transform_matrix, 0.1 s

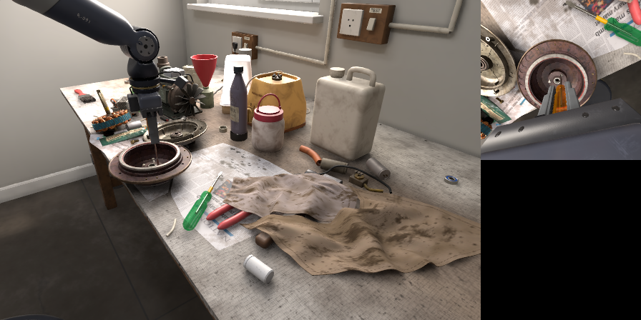R 587 11 124, 0 0 -100, -21 -98 0, 19. Base. Camera 356 -702 461, 50 71 -49, 82 -57 0
matrix: 0.977 -0.211 0.003 0.587 -0.211 -0.977 -0.001 0.011 0.003 0.000 -1.000 0.124; gripper: 0.019
base: 0.000 0.000 0.000

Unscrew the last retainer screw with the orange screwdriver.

matrix: 0.972 -0.237 0.002 0.587 -0.237 -0.972 -0.002 0.011 0.002 0.001 -1.000 0.125; gripper: 0.000
